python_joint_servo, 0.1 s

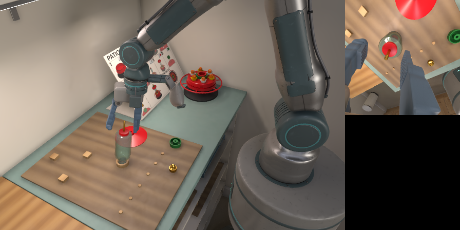R joints -15 15 117 10 42 -117, 484 154 162, 8 14 -99, -81 -57 -15, 65. Torso joints 180. Base. Camera 64 645 694, 39 -69 -61, -88 -48 -1
arm.servo_j([-0.267, 0.258, 2.041, 0.174, 0.734, -2.049])
arm.gripper.move(0.065)
torso.move(0.180)
base.move(0.000, 0.000, 0.000)

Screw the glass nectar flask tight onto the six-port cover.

arm.servo_j([-0.264, 0.262, 2.048, 0.181, 0.720, -2.059])
